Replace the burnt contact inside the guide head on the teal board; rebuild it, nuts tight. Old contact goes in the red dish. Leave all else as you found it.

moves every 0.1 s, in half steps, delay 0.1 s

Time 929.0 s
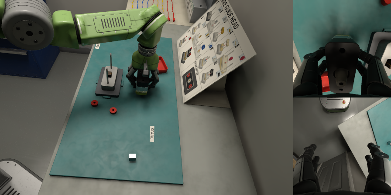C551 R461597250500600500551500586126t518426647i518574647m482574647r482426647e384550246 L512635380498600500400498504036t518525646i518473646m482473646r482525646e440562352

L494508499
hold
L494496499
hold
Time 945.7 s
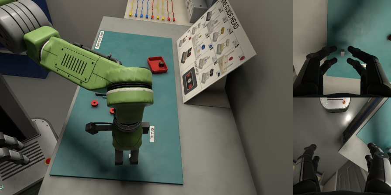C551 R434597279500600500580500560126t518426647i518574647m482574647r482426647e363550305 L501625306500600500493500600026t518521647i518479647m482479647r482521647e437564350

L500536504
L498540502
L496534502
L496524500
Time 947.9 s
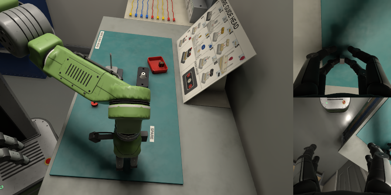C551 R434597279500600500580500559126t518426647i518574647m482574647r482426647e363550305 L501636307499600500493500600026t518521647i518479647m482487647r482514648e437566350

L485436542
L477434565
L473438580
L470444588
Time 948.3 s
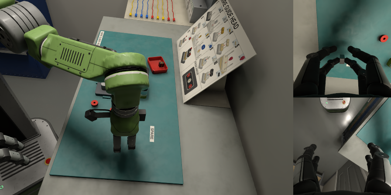C551 R434597279500600500580500560126t518426647i518574647m482574647r482426647e363550305 L498623317500600499493501600026t518521647i518479647m482487647r482514648e433568356

L470452592
L470454592502494502500
L470458592502472502500
L469462594502448502500
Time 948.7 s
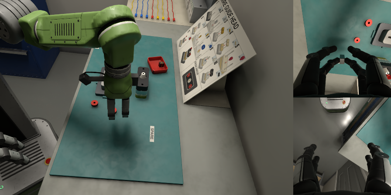C551 R434597279499600500580500560126t518426647i518574647m482574647r482426647e363550305 L493613336501600499489501599026t518521647i518479647m482487647r482514648e425569366

L469466596500426502500
L469468598500412502500
L467470598502404504500
L467476598502402504500
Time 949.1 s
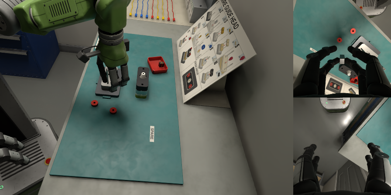C551 R434597279500600500580500560126t518426647i518574647m482574647r482426647e363550305 L487606356501600499439501579026t518521647i518479647m482487647r482514648e417570375

L469484598502402502500
L471494594502406502500
L476510571502424502500
L483522546502446502500
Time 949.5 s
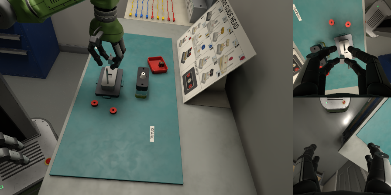C551 R434597279500600500580500560126t518426647i518574647m482574647r482426647e363550305 L481604376500600499403500523026t518521647i518479647m482487647r482514648e410569381

L491518523502470500500
hold
hold
hold
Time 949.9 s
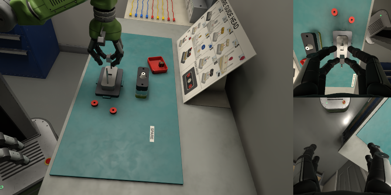C551 R434597279500600500580500560126t518426647i518574647m482574647r482426647e363550305 L480607380500600500400500504026t518521647i518479647m482487647r482514648e408573383

L496514500
L496534500e496516500
L498554500e490518501
L498564500
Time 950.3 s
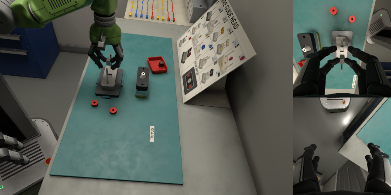C551 R434597279500600500580500560126t518426647i518574647m482574647r482426647e363550305 L480612380500600500400500504026t518521647i518479647m482487647r482514648e408574383

L496560500
L496548500
L496532500
L498520500
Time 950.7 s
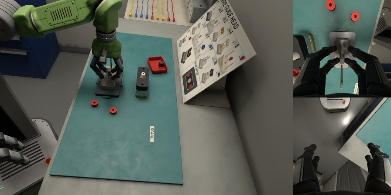C551 R434597279500600500580500560126t518426647i518574647m482574647r482426647e363551305 L480625380499600500400499504026t518521647i518479647m482487647r482514648e405580383

L496514500
L496512500
L496506500
L498500500
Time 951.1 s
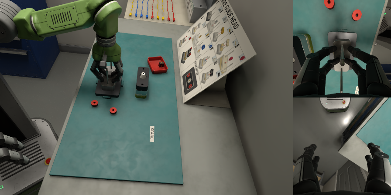C551 R434597279500600500580500560126t518426647i518574647m482574647r482426647e363551305 L480628380500600500400500504026t518521647i518479647m482487647r482513647e405582383

hold
hold
Lm500496500r500504500
hold
Lr500503499
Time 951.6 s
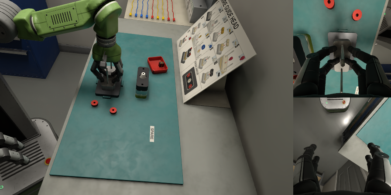C551 R434597279500600500580500560126t518426647i518574647m482574647r482426647e363551305 L480628380500600500400500504026t518521647i518479647m482486648r482514647e405582383

Lm500496499r500504499
Lm500496499r500504500
Lm500496500r500504500
Lm500497500
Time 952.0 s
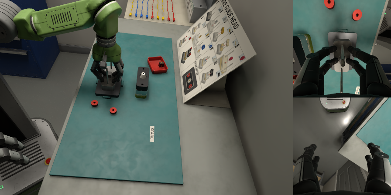C551 R434597279500600500580500560126t518426647i518574647m482574647r482426647e363551305 L480628380500600500400500504026t518521647i518479647m482482647r482519647e405582383

hold
hold
L498474500t500505500i500495500m500495500r500505500
L498446500t500511500i500489500m500489500r500511500
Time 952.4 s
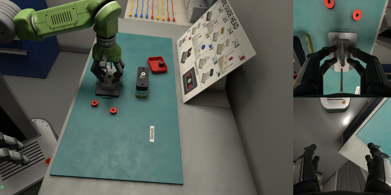C551 R434597279500600500580500560126t518426647i518574647m482574647r482426647e363551305 L480628380500600500400500504027t518521647i518479647m482479647r482521647e405582383

L496422500t500515500i500485500m500485500r500515500
L496414500
L500422500
L508442501
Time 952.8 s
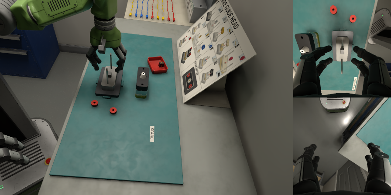C551 R434597279500600500580500560126t518426647i518574647m482574647r482426647e363551305 L480612380501600500400501504056t518536647i518465647m482465647r482535647e406576383

L532464500
L557484501
L577506501
L589520502
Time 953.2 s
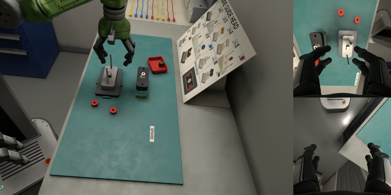C551 R434597279500600500580500559126t518426647i518574647m482574647r482426647e363551305 L489606380499600500400499504058t518537647i518463647m482463647r482537647e415569383

L591530501
L585536502
L565538503
L540532501
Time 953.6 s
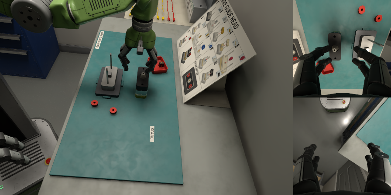C551 R434597279500600500580500560126t518426647i518574647m482574647r482426647e363551305 L508613380498600500400498504058t518537647i518463647m482463647r482537647e432570382

L518520500
hold
hold
hold
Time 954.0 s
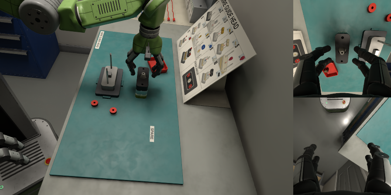C551 R434597279500600500580500560126t518426647i518574647m482574647r482426647e363551305 L512617380499600500400499504058t518537647i518463647m482463647r482537647e437571382

L496516502
L496534502
L496550500
L498560500
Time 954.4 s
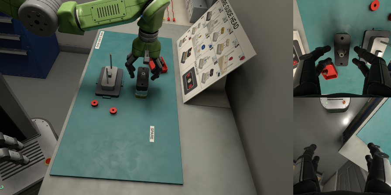C551 R434597279500600500580500559126t518426647i518574647m482574647r482426647e363551305 L512622380500600500400500504058t518537647i518463647m482463647r482537647e436573382

L496564500
L496560500
L496548500
L496532500
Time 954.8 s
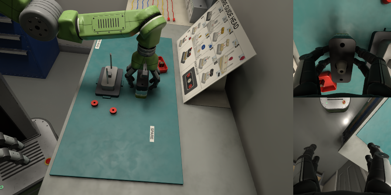C551 R434597279500600500580500560126t518426647i518574647m482574647r482426647e363551305 L512635380499600500400499504058t518537647i518463647m482463647r482537647e435577382

L498516500
hold
L496500500
hold
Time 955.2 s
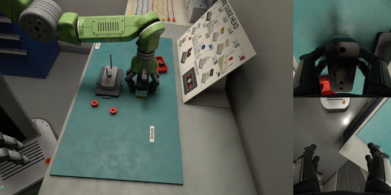C551 R434597279500600500580500560126t518426647i518574647m482574647r482426647e363551305 L512638380500600500400500504057t518537647i518464646m482464647r482537647e435578382

Lt500497500i500503500m500503500r500497500
Lt500491500i500508500m500508500r500492500
Lt500488500i500512500m500512500r500488500
Lt500488500i500512500m500512500r500488500
Lt500494500i500505500m500505500r500489500
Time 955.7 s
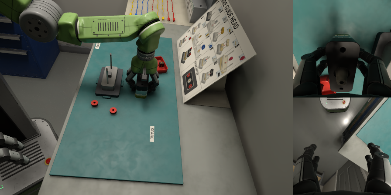C551 R434597279500600500580500560126t518426647i518574647m482574647r482426647e363551305 L512638380500600500400500504044t518529647i518469647m482470647r482533647e434578382

Lt500500499i500499500m500500499r500499500
Lt500482494i500524492m500524492r500478493
Lt500467485i500544478m500545478r500459479
Lt500457476i500556463m500556463r500446464
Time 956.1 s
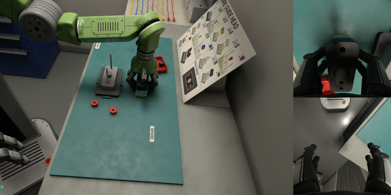C551 R434597279500600500580500560126t518426647i518574647m482574647r482426647e363551305 L512638380500600500400500504037t518526647i518473647m482472646r482526647e434578382

L496494500t500458476
L496488500
L496480500t500459477m500555464r500448466
L498474500
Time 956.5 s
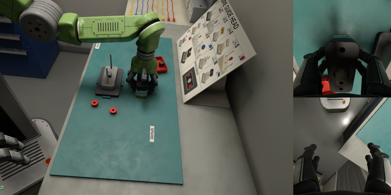C551 R434597279499600500580500560126t518426647i518574647m482574647r482426647e363551305 L512638380500600500400500504036t519525646i518473646m482473646r482525646e434578382

L498472500
hold
L496480500
hold
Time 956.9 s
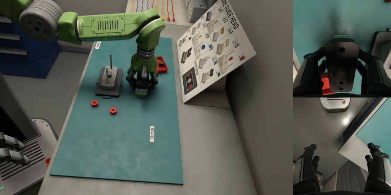C551 R434597279500600500580500560126t518426647i518574647m482574647r482426647e363551305 L511636380500600500400500504036t519525646i518473646m482473646r482525646e434578382

hold
L498488500
L496476500
L492460501
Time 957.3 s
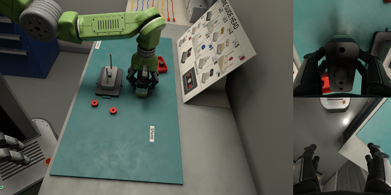C551 R434597279499600500580500559126t518426647i518574647m482574647r482426647e363551305 L512635380500600500400500504036t519525646i518473646m482473646r482525646e434577382

L482444502500502500500
L470432503
L457426507
L445422508
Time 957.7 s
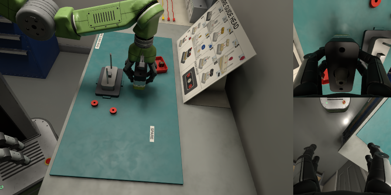C551 R434597279499600500580500560126t518426647i518574647m482574647r482426647e363551305 L508625381500600500400500505036t519525646i518473646m482473646r482525646e432577382

L437424509
L430430508
L426438509
L427444511
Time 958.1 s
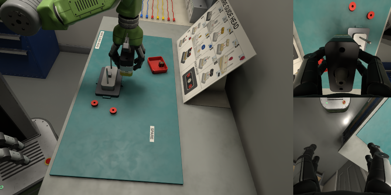C551 R434597279499600500580500559126t518426647i518574647m482574647r482426647e363551305 L495611383501600500400501505036t519525646i518473646m482473646r482525646e423574383

L433456510
L443472509
L458490505
L472504503
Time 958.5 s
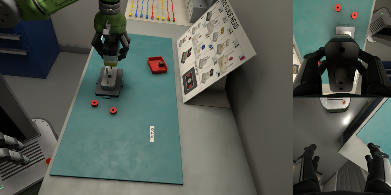C551 R434597279499600500580500559126t518426647i518574647m482574647r482426647e363551305 L482604384500600500400500505036t519525646i518473646m482473646r482525646e411570384

L484506502
hold
hold
hold
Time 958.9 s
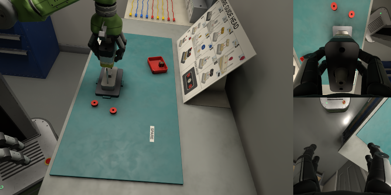C551 R434597279499600500580500560126t518426647i518574647m482574647r482426647e363551305 L480606385499600500400499505036t519525646i518473646m482473646r482525646e408571384

hold
hold
hold
L496500500
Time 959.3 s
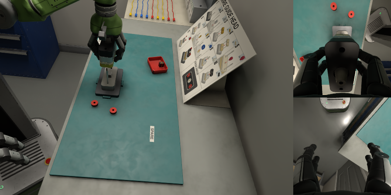C551 R434597279500600500580500560126t518426647i518574647m482574647r482426647e363551305 L480606385499600500400499505036t519525646i518473646m482473646r482525646e408571384

L496510500
L496512500
L496508500e498506500
L496504500e498500500
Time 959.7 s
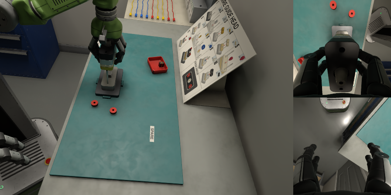C551 R434597279500600500580500560126t518426647i518574647m482574647r482426647e363551305 L480610385499600500400499505036t519525646i518473646m482473646r482525646e408573384

L496504500e498500500
hold
hold
hold
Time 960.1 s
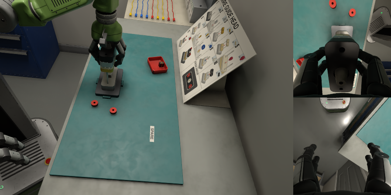C551 R434597279500600500580500560126t518426647i518574647m482574647r482426647e363551305 L480612385499600500400499505036t519525646i518473646m482473646r482525646e407574384

hold
L496498498
L496508498e498502500
L496522500e492506501
L496534500e494510499
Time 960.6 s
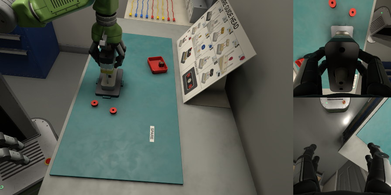C551 R434597279500600500580500560126t518426647i518574647m482574647r482426647e363551305 L480614385499600500400499505036t519525646i518473646m482473646r482525646e407574384

L496540500
L496538498
L496528500
L496520500
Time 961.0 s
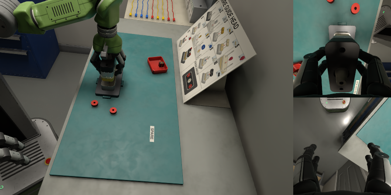C551 R434597279500600500580500560126t518426647i518574647m482574647r482426647e363551305 L480624385499600500400499505036t519525646i518473646m482473646r482525646e405578384

L496514500
L496510498
L496502500
hold
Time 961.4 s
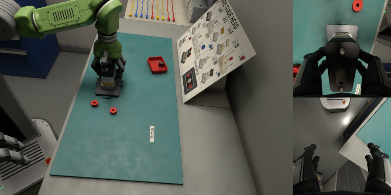C551 R434597279500600500580500560126t518426647i518574647m482574647r482426647e363551305 L480628385499600500400499505036t519525646i518473646m482473646r482525646e404581384

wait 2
L496500500t500478492i500533487m500532487r500469487
Lt500499500i500501500m500501500r500499500
Lt500501500i500499500m500499500r500501500
Lt500501500i500499500m500499500r500501500
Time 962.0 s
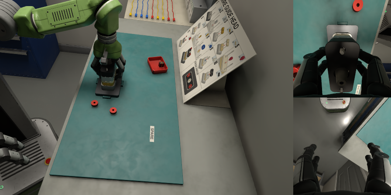C551 R434597279500600500580500559126t518426647i518574647m482574647r482426647e363551305 L480628385500600500400500505038t519526646i518472647m482472646r482526646e404581384

Lt500501500i500499500m500499500r500501500
Lt500502500i500499500m500499500r500501500
Lt500509500i500492500m500492500r500509500
Lt500509500i500492500r500510500
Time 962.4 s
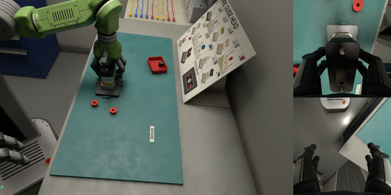C551 R434597279500600500580500559126t518426647i518574647m482574647r482426647e363551305 L480629385500600500400500505042t519528647i518470647m482470647r482528647e404581384

Li500495500m500495500r500507500
Lt500502500
hold
hold
L498468500
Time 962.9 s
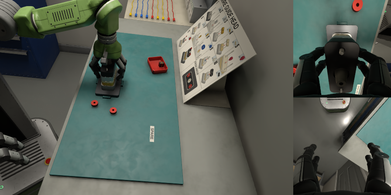C551 R434597279500600500580500560126t518426647i518574647m482574647r482426647e363551305 L480629385499600500400499505057t519537647i518463647m482463647r482537647e404581384

L498438500
L498414500
L496406496500504500500
L492420485500522500500
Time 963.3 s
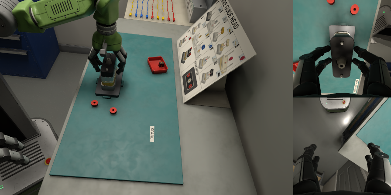C551 R434597279500600500580500560126t518426647i518574647m482574647r482426647e363551305 L480618385500600500400500505058t519537647i518463647m482463647r482537647e406576384

L484446468500544502500
L473480441498568502500
L466510417498582500500
Re502502500 L461534410500566500500e465492490
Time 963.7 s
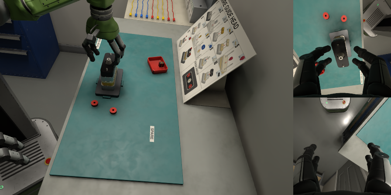C551 R434597279500600500580500559126t518426647i518574647m482574647r482426647e363551305 L477607378500600500406500534058t519537647i518463647m482463647r482537647e404568383

L462548412500540500500
L464562420498518500500
L468574429
L478570450
